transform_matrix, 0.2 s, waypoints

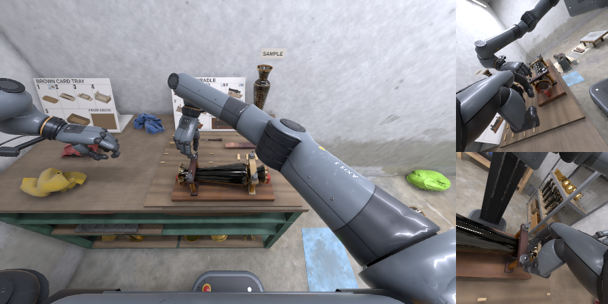R 530 138 174, 1 1 -100, -92 38 0, 13, tips 16 26 124, 25 67 125, 6 44 75, -13 40 67. L 458 382 225, 3 -26 -97, -16 95 -26, 8, tips 17 -29 107, 25 -64 109, 6 -44 75, -13 -40 66. Base. Head 0 47. Camera 130 0 602, 68 0 -73, 0 -100 0
right matrix: -0.383 -0.924 0.006 0.530 -0.924 0.383 0.006 0.138 -0.008 -0.003 -1.000 0.174; gripper: 0.013; thumb: 0.016 0.026 0.124; index: 0.025 0.067 0.125; middle: 0.006 0.044 0.075; ring: -0.013 0.040 0.067
left matrix: -0.987 -0.157 0.032 0.458 -0.160 0.952 -0.260 0.382 0.011 -0.262 -0.965 0.225; gripper: 0.008; thumb: 0.017 -0.029 0.107; index: 0.025 -0.064 0.109; middle: 0.006 -0.044 0.075; ring: -0.013 -0.040 0.066
base: 0.000 0.000 0.000
head: 0.001 0.821

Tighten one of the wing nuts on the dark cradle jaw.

right matrix: -0.385 -0.923 0.009 0.530 -0.923 0.385 0.004 0.138 -0.007 -0.006 -1.000 0.166; gripper: 0.014; thumb: 0.016 0.025 0.124; middle: 0.006 0.044 0.074; ring: -0.013 0.040 0.066
left matrix: -0.987 -0.157 0.031 0.458 -0.160 0.952 -0.260 0.382 0.011 -0.262 -0.965 0.225; index: 0.026 -0.063 0.109
